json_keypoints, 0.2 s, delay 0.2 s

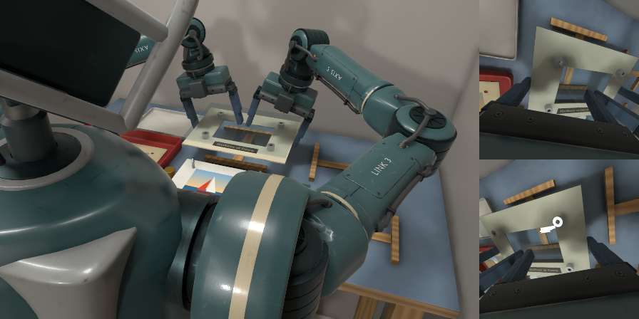R 555 -116 90, 1 28 -96, -1 -96 -28, 103. L 556 18 90, 0 -29 -96, 0 -96 29, 103. Base. Camera -209 -267 546, 79 24 -57, 30 -95 2
{"right": {"points": [554.4, -149.0, 205.5, 555.6, -57.1, 107.1, 554.6, -174.9, 73.3]}, "left": {"points": [556.4, 52.7, 204.8, 556.2, -40.6, 107.6, 556.5, 76.8, 72.2]}, "base": [0.0, 0.0, 0.000]}

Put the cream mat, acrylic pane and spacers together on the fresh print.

{"right": {"points": [513.7, -142.7, 208.3, 514.3, -49.6, 111.3, 514.0, -165.7, 75.8]}, "left": {"points": [515.4, 54.1, 207.9, 514.3, -40.3, 112.1, 515.2, 75.3, 75.1]}, "base": [-0.2, 0.0, 0.000]}
